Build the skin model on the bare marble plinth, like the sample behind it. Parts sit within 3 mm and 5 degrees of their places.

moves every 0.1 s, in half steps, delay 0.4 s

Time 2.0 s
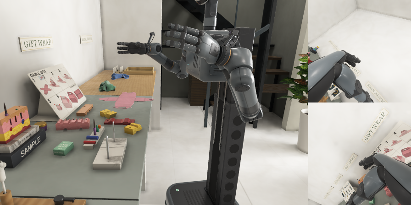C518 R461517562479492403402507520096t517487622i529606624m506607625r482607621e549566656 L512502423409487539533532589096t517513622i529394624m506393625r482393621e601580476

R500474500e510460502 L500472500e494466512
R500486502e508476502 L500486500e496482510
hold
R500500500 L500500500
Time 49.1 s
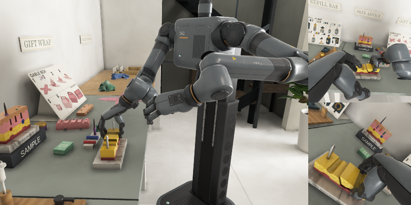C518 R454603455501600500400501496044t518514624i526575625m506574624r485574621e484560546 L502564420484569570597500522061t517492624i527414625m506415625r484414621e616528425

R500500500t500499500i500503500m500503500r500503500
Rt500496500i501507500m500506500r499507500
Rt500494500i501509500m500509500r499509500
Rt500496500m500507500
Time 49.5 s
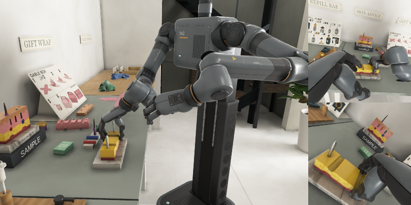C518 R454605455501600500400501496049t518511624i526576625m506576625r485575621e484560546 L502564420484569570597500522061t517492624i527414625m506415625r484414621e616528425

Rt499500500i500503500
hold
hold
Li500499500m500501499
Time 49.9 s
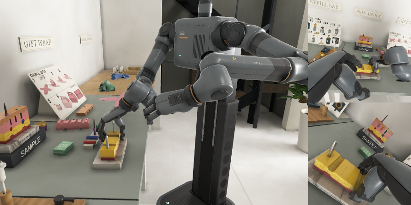C518 R454605454501600500400501496062t517506624i527585625m506584625r484584621e484560546 L502564420484569570597500522061t517492624i527414625m506415625r484414621e616528425

Lt500505501i501494501m500511496r501506499
Lt499512500i501487500m500530481r502526489
Lt500517499i502485499m500537464r503543467
Lt500515498i501487498m500528460r502536452
Lr501518459
hold
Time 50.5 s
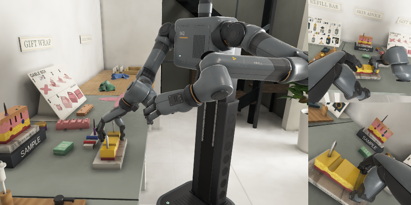C518 R454605454501600500400501496062t517508624i527586625m506585625r484585621e484560546 L502564420484569570597500522063t517495624i527410626m506422622r484418620e616528425

Lm500501494r500500492
Lm500500495
Lt500501500r500500499
hold
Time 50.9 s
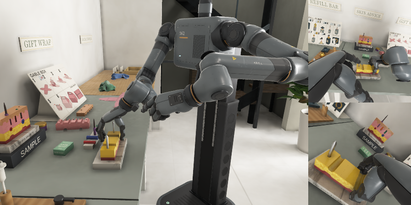C518 R454605454501600500400501496062t517508624i527586625m506585625r484585621e484560546 L502564420484569570597500523069t517511622i529395624m506456582r487460574e616528425

hold
R500476502 L478492514494500500500t500495502i499510502
R500448502 L452486528488500498500t500489502i498516501
R500428502 L428484544478502496500t500487502
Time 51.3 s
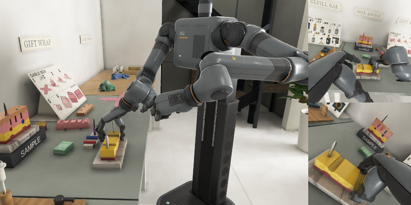C518 R454605454501600500400501496062t517508624i527586625m506585625r484585621e484560546 L502564420484569570597500522071t517513622i529395624m506456575r487460567e616528425

R498418504500498500500 L412488552470502494500t500489500i499510499
R494408516494492500500e472490514 L404492558466502494500t500490500i500504500
R490406532488484500500e458492542 L404498560466502496500t500498500i500505500
R482414554482476498500e460504574 L402504560464502496500t500490501i499513500m500500498r500500498
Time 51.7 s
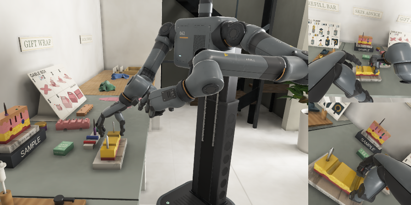C518 R454598455500600500400500496061t517508624i527586625m506585625r484585621e484560546 L495562424485573566597500522057t517505624i528408625m506456575r487460567e613527424

R476426570478470494500e472512596 L402508562464500496500t500499500i500502500m500500501r500500501
R470442584476468492500e484516614 L402514562464500498500t501492500i500505500m500500499r500500499
R466454590474466492500 L404522560462502498500t500502499i501493500m500500501r500500501
R464466594474466490500 L408530558460502496500
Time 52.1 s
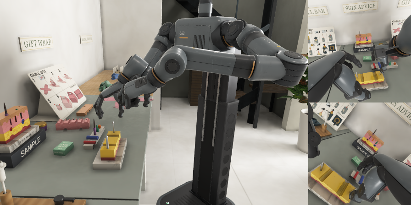C518 R452579459501600493401500488061t517508624i527586625m506585625r484585621e478558549 L476562435490588547598501520044t517496624i527415625m506456575r487460567e597527419

R464472596474464488500 L414534554460502496500
R464480598474462486500 L420542550462502498500
R462488598474462484500 L428548546462502498500
R460494598474460480500 L436556542462502498500
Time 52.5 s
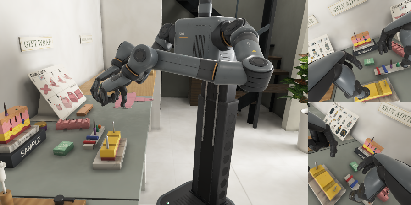C518 R445566479512596474408501462061t517508624i527586625m506585625r484585621e475562580 L453567448494598518598503517039t517492624i527416625m506456574r487460566e568533421

R460500596474456476500 L444564536460502498500
R462506586474456474500 L454570530460502498500
R468508570476458474500e492490508 L464576526462502498500
R476508552484466478500 L474584520468502498500
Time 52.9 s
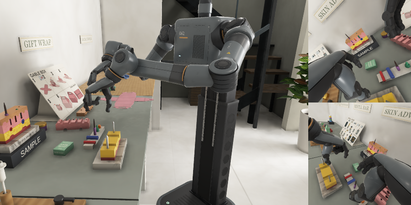C518 R437563500532587462423501437061t517508624i527586625m506585625r484585621e482560604 L437577457496599491599505514042t517494623i527414625m506456575r487460567e548535431

R486508532490476484500 L484586512474502500500
R494504516496488492500 L494576504e486518534
L502560502494500500500
L502532500
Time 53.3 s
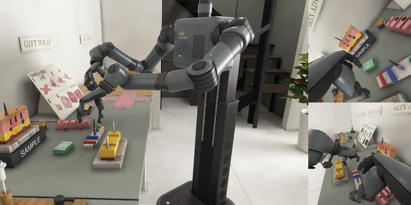C518 R432564514555574461442500418061t517508624i527586625m506585625r484585621e482557609 L429590461497594467599507511042t517494623i527414625m506456575r487460567e538538440

L502512500
hold
R500502500
L500502500
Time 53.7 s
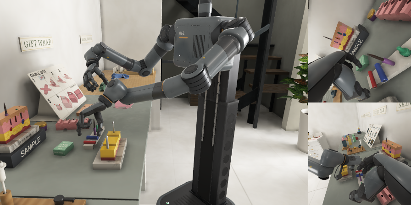C518 R431564517562570464449500414061t517508624i527586625m506585625r484585621e480556608 L428604462497591458599508510042t517494623i527414625m506456575r487460567e534542449

L500516500
L500530500500502502500
L500534498
L500530498
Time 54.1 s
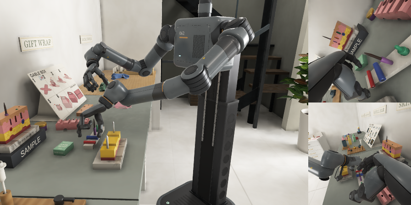C518 R430565517562570464449500414061t517508624i527586625m506585625r484585621e480556608 L428605462497591458599508510042t517494623i527414625m506456575r487460567e534542449

L502518500
L502506502
L500500500
hold
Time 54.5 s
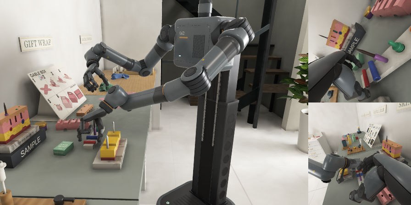C518 R431565517562570464449500414061t517508624i527586625m506585625r484585621e480556608 L428610462496591458599509509042t517494623i527414625m506456575r487460567e535544450

Lt500496500i500503500
Lt500494500i499505500
Li499505500
Lt500496500i499505500
Li500505500
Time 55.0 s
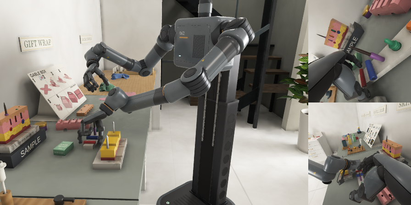C518 R431565517562570464449500414061t517508624i527586625m506585625r484585621e480556608 L428612462496591458599509509042t517494623i527414625m506456575r487460567e535545452

Lt500498500i500505500
Lt500497500i500505500
Lt500501500i500501500
Lt500496500i500504500m500500499r500500499
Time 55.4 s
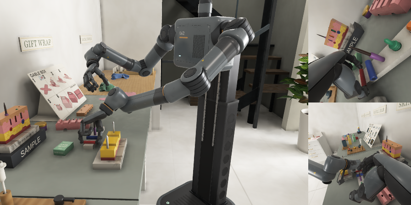C518 R431565517562570464449500414061t517508624i527586625m506585625r484585621e480556608 L428612462496591458599509509032t517487623i526421625m506456575r487460567e534545451

Lt501492500i500507499m500500497r500500497
L500496500t501491500i500508499
L500484500t501489499i499510498m500500497r500500497
L502468500m500500497r500500497
L504454498m500500497r500500497
L508444494m500500497r500500497e504480470
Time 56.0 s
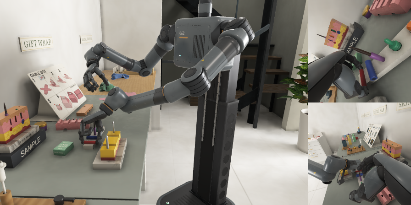C518 R431565517562570464449500414061t517508624i527586625m506585625r484585621e480556608 L428612462496591458599509509029t517486624i526424625m506456573r487460565e535545451

L518428484496498500500e510474458
L530420470492498500500m500500497r500499497
L546426454488498500500
L558438442486498500500
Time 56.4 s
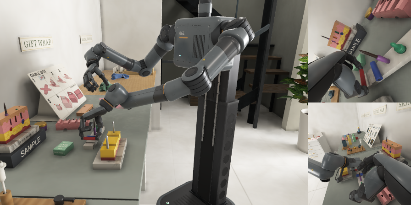C518 R431565517562570464449500414061t517508624i527586625m506585625r484585621e480557608 L428605462496591458599509509029t516485624i526425625m506456569r487460561e536542447

L566458436486498498500m500500497r500499498
L570472432484496498500e560480448
L568486432480496500500e558482456
L564502438478496500500e554490468
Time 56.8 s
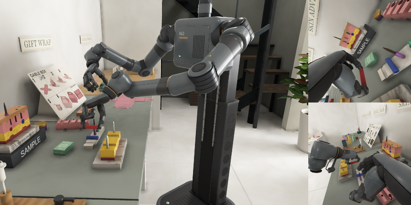C518 R430565518562570464449500414061t517508624i527586625m506585625r484585621e480557608 L434590456496588453599510509029t516485624i526425625m506456566r487459558e540538438

L544522460484498498500
L520536482490498498500
L504544494
L500544500
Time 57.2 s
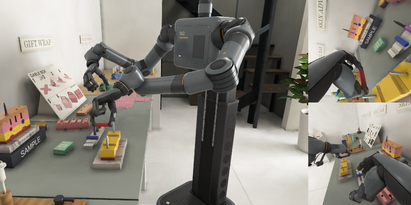C518 R431565517562570464449500414061t517508624i527586625m506585625r484585621e480557608 L450583440497581441599511510029t516485624i526425625m506456563r487458556e556534426

L500526502
L502510500
hold
hold
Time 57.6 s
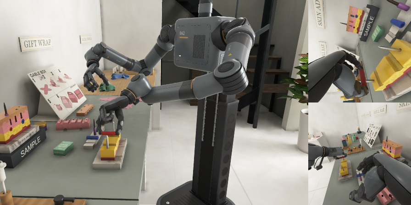C518 R431565517562570464449500414061t517508624i527586625m506585625r484585621e480557608 L454591435498577436599511511029t516485624i526425625m506456563r487458556e558537427

L498510500500500502500
L498522502
L500528502500500502500
L502524500
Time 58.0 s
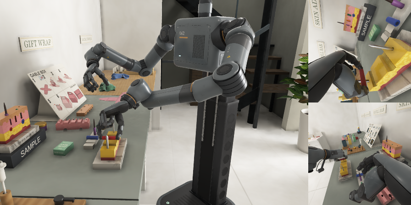C518 R431565517562570464449500414061t517508624i527586625m506585625r484585621e480556608 L454593436498577436599511511029t516485624i526425625m506456563r487458556e558538427

L502520500
L500516500t502493499i499507499m500499500r500499500
L500510500t501497500i500503500r500499500e496500500
Lt500501500i500499500m500501500r500501500e496496498
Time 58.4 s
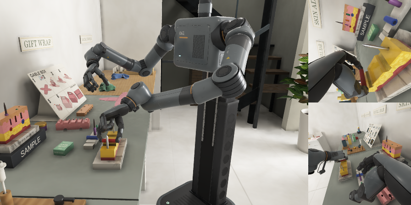C518 R430565517562570464449501414061t517508624i527586625m506585625r484585621e480556608 L454597436497577436599512511029t516485624i526425625m506456563r487458556e558540428

Li500499500m500501500r500501500
Lt500502500i500498500
Lt500502500i500498500
Lt500506500i501494500m500500502r500500502
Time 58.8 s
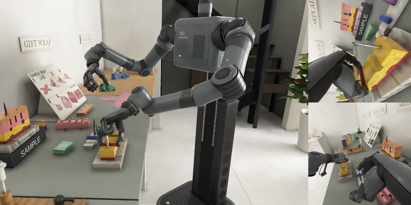C518 R431565517562570464449501414061t517508624i527586625m506585625r484585621e480557608 L454601436497577436599513511030t516486624i526424625m506455563r486457556e557541429

Lt500504500i500493500m500500506r500501505
Lr500501507
Lm500500506r500502506
Lm500500506r500501505
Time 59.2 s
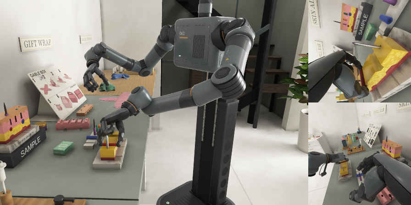C518 R431565517562570464449500414061t517508624i527586625m506585625r484585621e480557608 L454600436497577436599513511033t516488624i526422625m506456563r487458556e557541429

Lt501500500
hold
Lr500499501
Lm500500501
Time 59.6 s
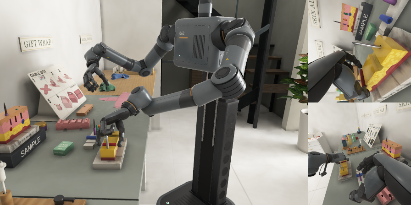C518 R431565517562570464449500414061t517508624i527586625m506585625r484585621e480557608 L454600436497577436599513511039t516492624i527416625m506457570r487460563e557541429

L500496500r500500501
L500478500
L498456502
L490442516508500500500
L478442532518500500500
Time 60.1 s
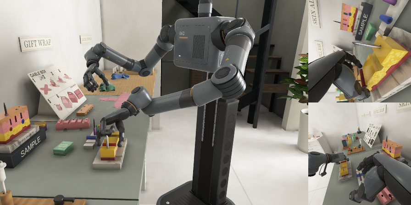C518 R431565517562570464449500414061t517508624i527586625m506585625r484585621e480557608 L454600436497577436599513511039t517492624i527415625m506457574r487460566e557541429

L460456552526500498500e466488508
L448476568532502498500t500502500i500499500e452494520
L440492578534502498500e448500530
L442502576534502498500t500501500i500499500
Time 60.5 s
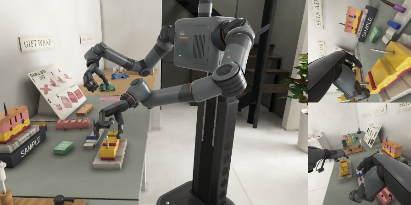C518 R431565517562570464449500414061t517508624i527586625m506585625r484585621e480557608 L453591438497580440599512511039t517492624i527415625m506457575r487460567e557538428

L446508572534502500500
L450516566536502500500
L458524554536504500500
L464532544534504500500
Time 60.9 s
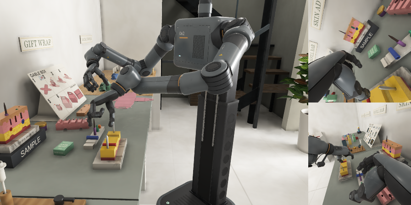C518 R430565517562570464449501414061t517508624i527586625m506585625r484585621e480557608 L440588455498593462599507512041t517493624i527415625m506457575r487460567e546537434

L474540530532502500500
L484548518528502500500
L494548506
L500544502506500502500
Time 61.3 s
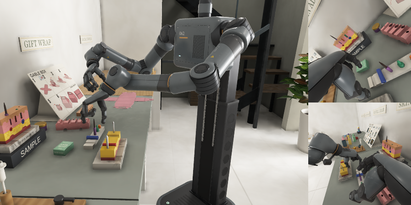C518 R431565517562570464449500414061t517508624i527586625m506585625r484585621e480557608 L430593468498599487599503512041t517493624i527414625m506457575r487460567e539540441

L502526500
L500510500500500500500
hold
hold
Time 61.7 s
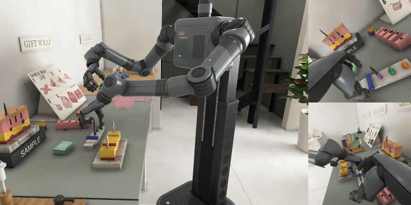C518 R431565517562570464449501414061t517508624i527586625m506585625r484585621e480557608 L428603471498600500599502511041t517493624i527414625m506457575r487460567e539544445

L500516498e498498502
L498532496
L498538496
L500534500
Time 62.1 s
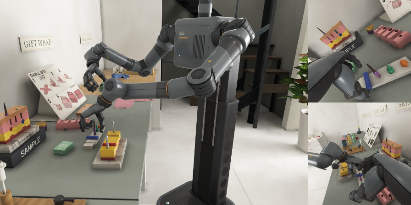C518 R431565517562570464449500414061t517508624i527586625m506585625r484585621e480557608 L428604472498600500599501511041t517493624i527414625m506457575r487460567e539545446

L500520502
hold
hold
hold
